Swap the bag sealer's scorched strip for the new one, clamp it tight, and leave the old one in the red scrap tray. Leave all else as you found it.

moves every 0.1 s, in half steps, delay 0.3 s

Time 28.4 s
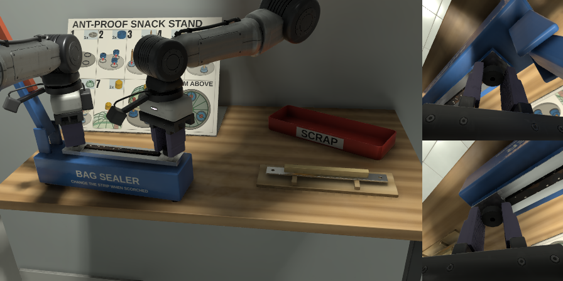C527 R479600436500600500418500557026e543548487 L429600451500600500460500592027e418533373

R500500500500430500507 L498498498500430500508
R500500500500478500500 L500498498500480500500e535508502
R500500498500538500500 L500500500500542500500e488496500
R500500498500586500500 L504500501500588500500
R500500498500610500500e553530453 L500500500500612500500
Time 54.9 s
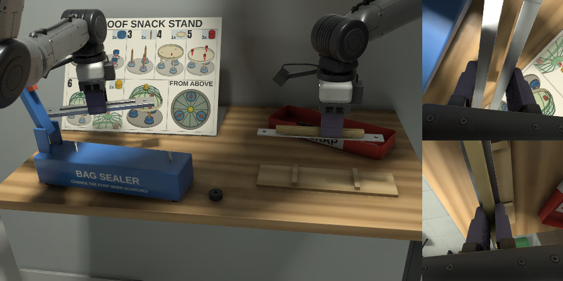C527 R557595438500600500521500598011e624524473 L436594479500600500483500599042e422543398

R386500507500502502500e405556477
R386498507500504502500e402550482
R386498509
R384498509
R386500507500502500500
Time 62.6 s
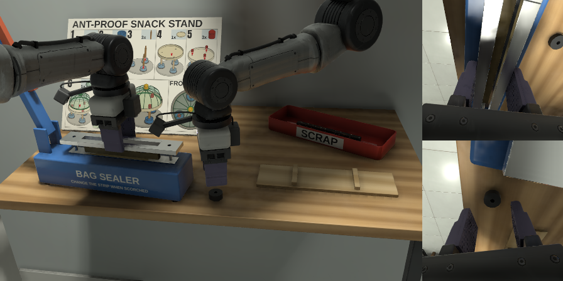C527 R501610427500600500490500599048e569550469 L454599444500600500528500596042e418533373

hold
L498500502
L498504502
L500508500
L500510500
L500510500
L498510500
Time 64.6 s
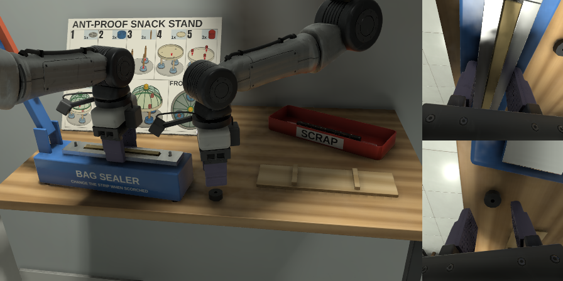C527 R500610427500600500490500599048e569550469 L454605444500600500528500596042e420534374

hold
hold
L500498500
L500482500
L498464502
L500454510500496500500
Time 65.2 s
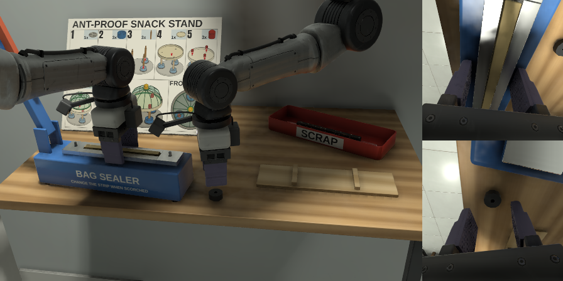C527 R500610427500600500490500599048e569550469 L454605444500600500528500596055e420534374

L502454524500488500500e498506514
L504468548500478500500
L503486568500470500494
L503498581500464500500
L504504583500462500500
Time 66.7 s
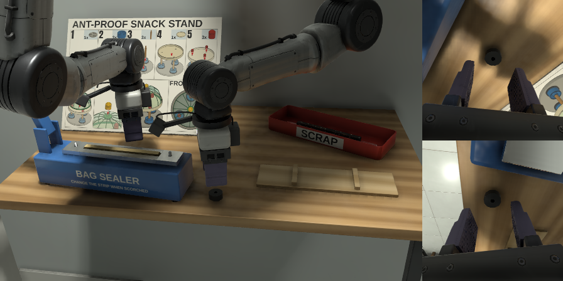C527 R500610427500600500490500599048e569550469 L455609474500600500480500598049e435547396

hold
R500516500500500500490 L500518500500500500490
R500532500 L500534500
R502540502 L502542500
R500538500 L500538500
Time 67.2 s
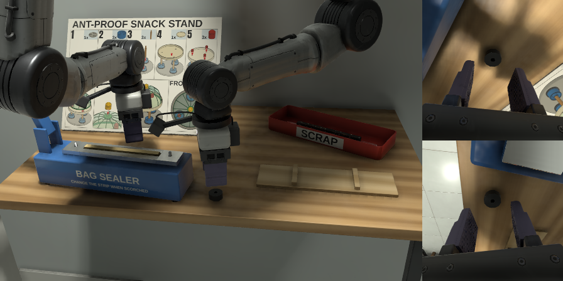C527 R500610427500600500490500599048e569550469 L455610474500600500480500598049e435547396

R500534500 L500534500
R500528500 L500528500
R500518500 L500518500
hold
hold
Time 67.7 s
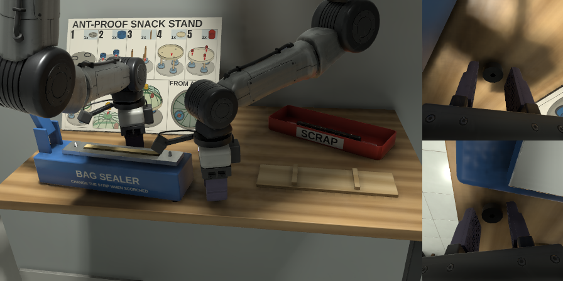C527 R501620427500600500490500599038e567550468 L454620474500600500480500598039e437548398

R500498500500500500480 L500498500500500500480
hold
hold
hold
hold
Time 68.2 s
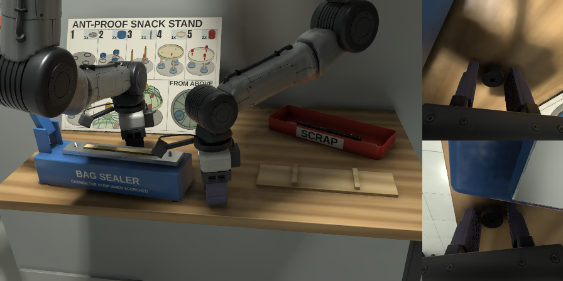C527 R500621427500600500490500599038e567550468 L455621474500600500480500598039e438548399

hold
hold
R500500500500500500490 L500500500500500500490
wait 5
R500486500500498500500 L500484500e489496498
R500466500500494500500e502500514 L500464500
R500444500500488500500 L498440500
R498428500500484500500 L500426500
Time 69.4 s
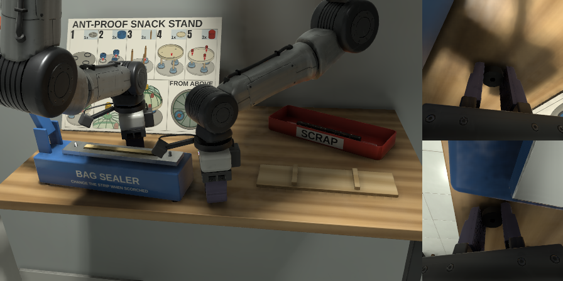C527 R501621427500600500490500599025e567550468 L455621474500600500480500598025e438548399

R500416498500482500500 L500416500
R496416503500482500500 L497418496
R485426509500476500500 L481426485e472488480
R468442515500468500500 L463442470e460482468
R452464518500464500500 L444466457e454476455
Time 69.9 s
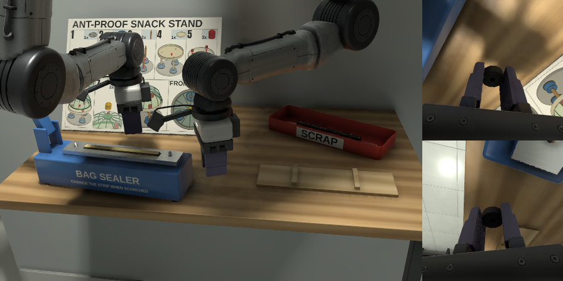C527 R500604427500600500478500597025e568550471 L455603474500600500480500598025e435547396

R445484523502464500500 L439488449e455470447
R443496526500464500500 L436498444
R445500525500464500500 L436500444
R451502524500470500500 L439502447
R459500519500474500500 L443502453
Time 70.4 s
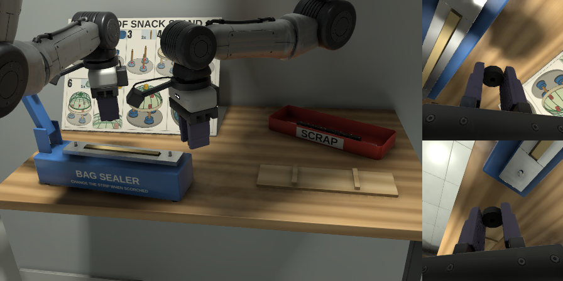C527 R492593431500600500454500589025e559551478 L445593466500600500480500598025e426542386

R470502513500482500500 L457502463
R481500509500488500500 L471502474
R493500505500494500500 L486500488
hold
hold
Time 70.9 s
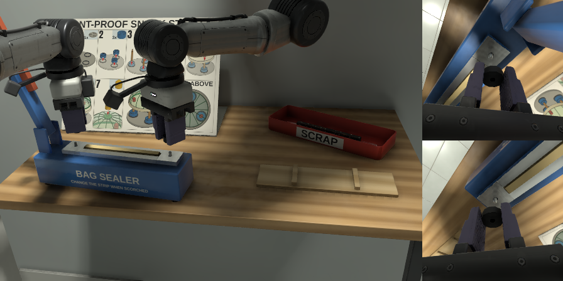C527 R480594436500600500432500573025e547549483 L430593452500600500480500598025e417533373

hold
R500506500 L500506500
R500512498 L500512500
R500516498 L500516500
R500518498 L500518500
R500516500 L500516500
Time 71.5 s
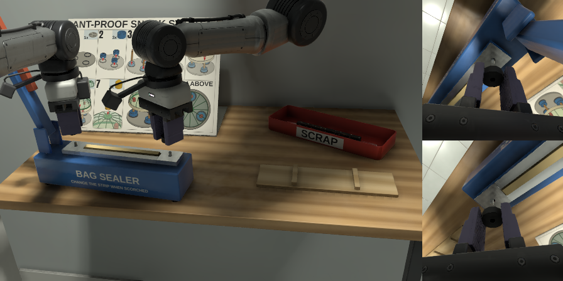C527 R479594437500600500431500572025e546549484 L429594451500600500480500598025e416531372

R500514500500498500500 L500514500500498500500e499502504
R500510500500486500500 L500510500500486500500
R500508500500472500500 L500508500500472500500
R500506502500464500500 L502506500500464500500
R500506502500464500500 L500508500500464500500
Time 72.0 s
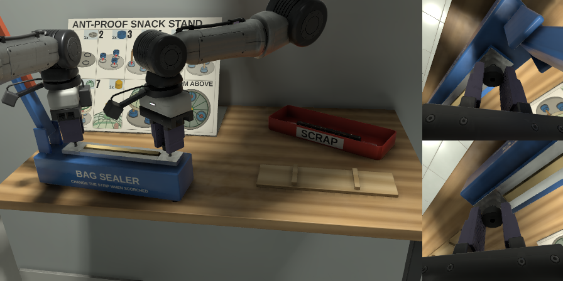C527 R479598436500600500430500572025e546549484 L429598451500600500479500598025e416532373

R500506500500464500500e478492526 L500508500500464500500
R500506500500466500500 L500506500500466500500
R500504500500478500500 L500502500500478500500
R500500500
L498500500500494500500
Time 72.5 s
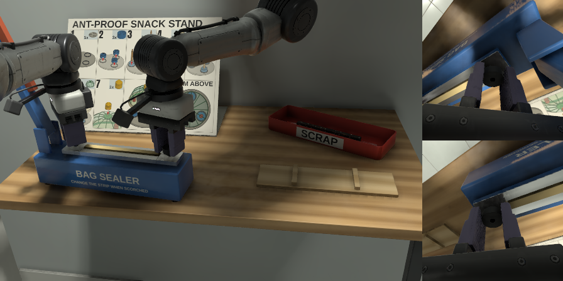C527 R479600436500600500413500549025e542548488 L429600451500600500453500588025e423535372

L498500500500492500500
R500500500500496500500
hold
R500500500500494500500
R500502500 L500502500
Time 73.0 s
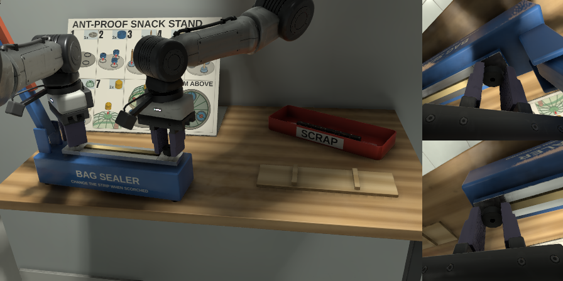C527 R479600436500600500409500542025e540547490 L429600451500600500445500584025e425536371

R500504500500502500500 L500504500500502500500
R500504500500538500500 L500504500500538500500
R500504498500578500500 L500504500500580500500e436476517
R500504498500602500500 L500504500500604500500
R500504498500608500500 L500504500500608500500
R500504498500610500500 L500504500500608500500
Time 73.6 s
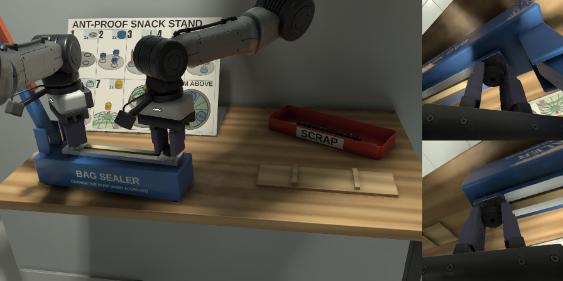C527 R479600436500600500410500544025e542547489 L429600451500600500447500585025e423535372

R498504498500610500500 L500504500500608500500
R498504498500608500500 L500504500502608500500
R498504498500608500500e528498424 L500504500500610500500
R498504498500608500500 L500504500500610500500
R498504498500610500500 L500504500500610500500
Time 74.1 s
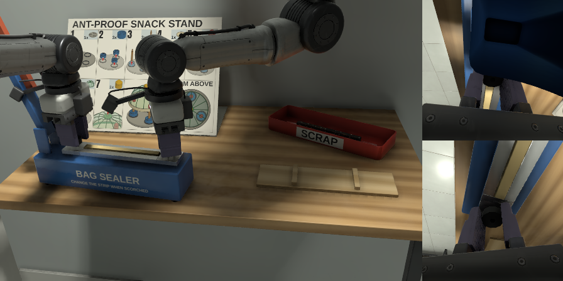C527 R479600436500600500487500599025e553551472 L429600451500600500541500591025e406528377

R498504498500610502500e517488420 L500504500500608500500
R498504498500608502500 L500504500500608500500
R498504498500608500500 L500504500500608500500e465478534
R498504500500610500500 L500504500500610500500
R498504500500610500500e497472421 L500504500500610500500
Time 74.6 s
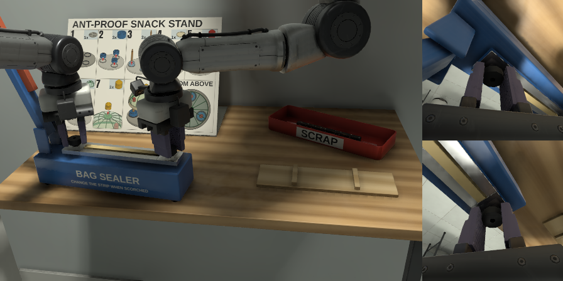C527 R479600436500600500573499569025e559549452 L429600451500600500598500519025e396522384

R498504500500604500510e494476442 L500504500500604500510
R498504500500568500509 L500504500500568500509
R498504500500522500500 L500504500500522500500
R498504500500460500500 L500504500500460500500
R498504500500414500500e505526568 L500500500500414500500
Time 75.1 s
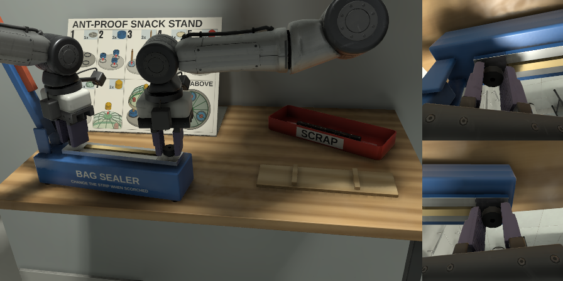C527 R479600436501600500598500482025e560543433 L429600451500600500574500433025e388516391

R500500502500390500500 L502500500500392500500
R502500502500386500500 L502500502500386500500
R500500500498386500500e492522586 L500500500500386500500
R500500500498386500500 L500500498500386500500
R500500502500386500500 L500500500502386500500
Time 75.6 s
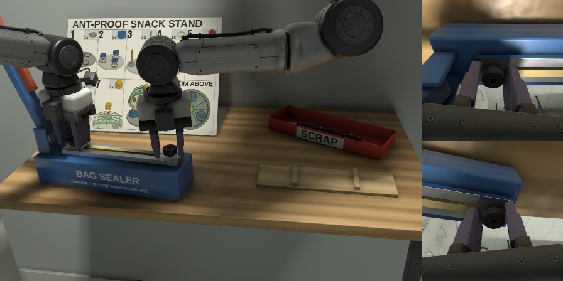C527 R479601436500600501598500520034e560547442 L429601451500600500594500465034e391519388

R500500500500386500500e476508585 L500500500500384500500
R500500500498386498500 L500500500500384500500
R500500502500386498500 L500498502500386500500e544524474
R500500500500386500500 L500500500500386500500
R500498498498386500500 L500500500500386502500
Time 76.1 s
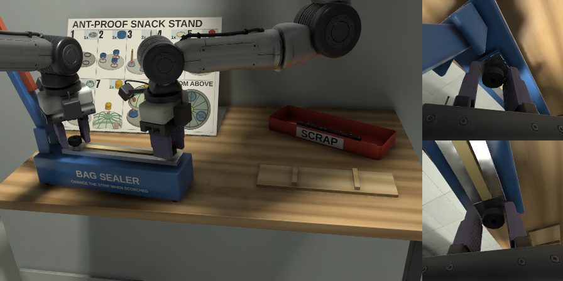C527 R479601436500600500534500594034e556551464 L429601451501600500579500561034e400525380

R500498502498386500500e452486577 L502500500500386500500
R500500500500386500500 L502500500500386500500
R498500500500386500500 L498500500500386500500
R500498498500386498500 L500500500498386500500e585532486
R500498500500386498500 L500500500500386500500
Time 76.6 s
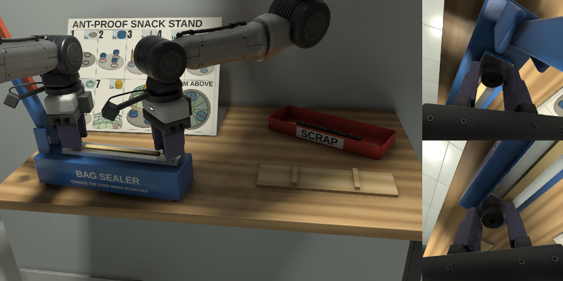C527 R479600436500600500446500584034e545549484 L429600451500600500500500600034e415532374

R500500502500394500487 L500500500500394502487
R500500500498432500500 L502500498500432502500
R502500500498480500500 L502500500500480500500e535510504
R498500498498540500500 L498500500500540500500
R498500498500586500500 L500500500500586500500
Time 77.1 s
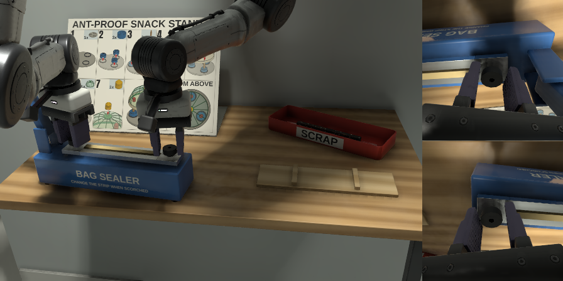C527 R479600436500600501400500490034e531542498 L428600451500600500411500545034e437540371

R498500498500610500500 L500500500500612500500
R498500498500616500500 L500500500500616500500
R498500498500618500490 L500500500500616500490
R498500498500618500500e548518435 L500500500500614500500
R498500500500618500500 L500500500500614500500
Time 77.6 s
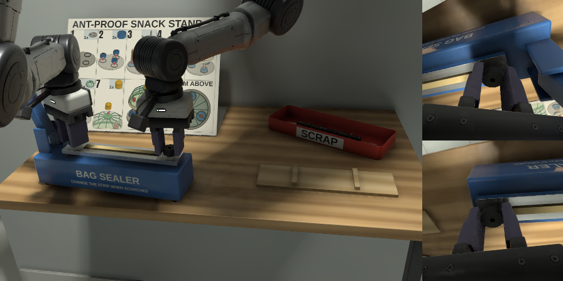C527 R479600436500600500404500527027e537545493 L429600451500600500434500575027e431538371

R498500500500618500500 L500500500500614500500
R498500500500618500500 L500500500500616500500
R498500500500616500500 L500500500500614500500e440470530
R498500500500616500500 L500500500500614500500
R498500500500618500500e525496417 L500500500500614500500
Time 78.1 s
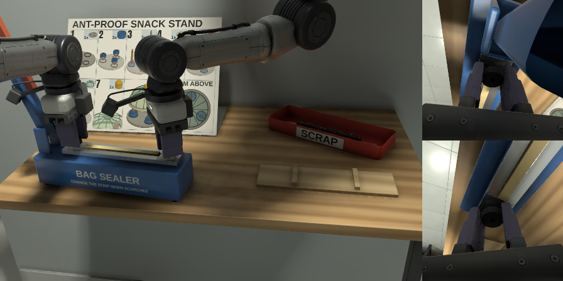C527 R479600436500600500473500596026e550550477 L429600451500600500529500596027e410530375

R498500500500618500500 L500500500500614500500
R498500500500616500500 L500500500500614500500
R498500500500616500500 L500500500500616500500
R498500500502616500500e504476416 L500500500500616500500
R498500502502618500500 L500500500500614500500
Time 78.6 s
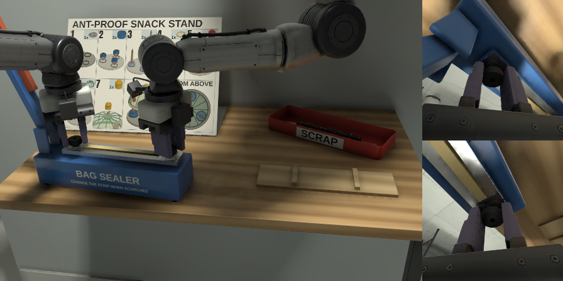C527 R479600436500600500568500574026e558550456 L429600451500600500597500525027e397523383

R498500502500610500510 L500500500500606500510
R498500502500572500508 L500500500500570500507
R500500502500522500500 L500500500500520500500
R498500502500460500500e502516534 L500500500500458500500
R498500502500412500500 L500500500500412500500
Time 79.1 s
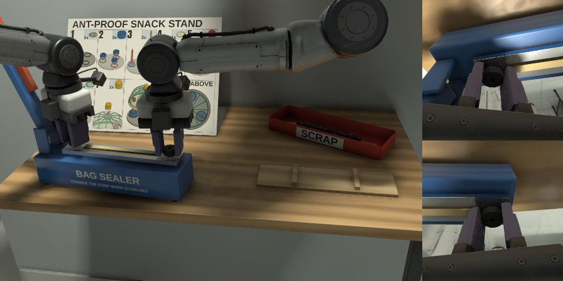C527 R479600436500600500598500482026e560543434 L429600451500600500574500432027e389517390

R498500502500390500500 L500500502500390500500
R498500502500384500500e495526590 L498500500500386500500e526518473
R500502500500384500500 L498500500500386500500
R502502502500384500500 L500500502500386500500
R502500500500384500500 L502500500500386500500
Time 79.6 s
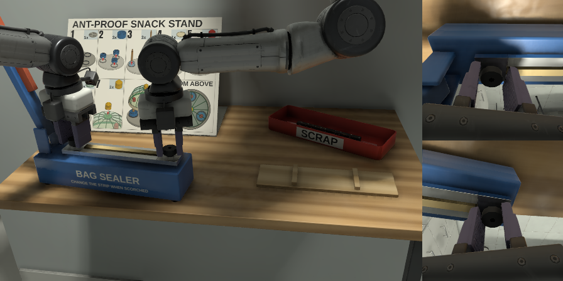C527 R479600436500600500598500519030e560546442 L429600451500600500594500465034e392520387

R500500500500386500500e474508589 L500500500500386500500
R498500500500386500500 L498500500500384500500
R500502502500386498500 L498500500500386502500
R502500500500386498500 L500502500500386502500
R500500498498386500500 L502500500500386500500e561528476
